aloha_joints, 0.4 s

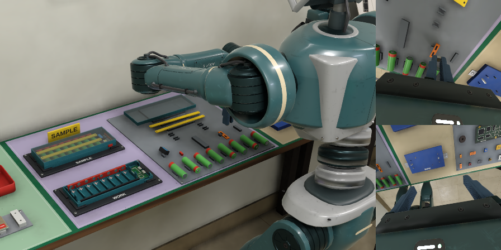R joints -10 112 21 131 -68 83 -134, 312 -314 240, 0 0 -100, 0 -100 0, 110. L joints 76 15 -94 105 -105 86 103, 361 -10 54, 0 0 -100, 21 -98 0, 9. Torso joints 390. Base. Camera -739 1025 934, 67 -54 -52, -60 -80 5
[1.325, 0.261, -1.637, 1.828, -1.832, 1.507, 1.794, 0.08, -0.176, 1.949, 0.358, 2.288, -1.181, 1.448, -2.347, 1.00, 0.390, 0.000, 0.000, 0.000]

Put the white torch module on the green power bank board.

[1.314, 0.636, -1.618, 2.113, -1.848, 1.505, 2.126, 0.00, -0.176, 1.949, 0.358, 2.288, -1.180, 1.449, -2.346, 1.00, 0.390, 0.000, 0.000, 0.000]
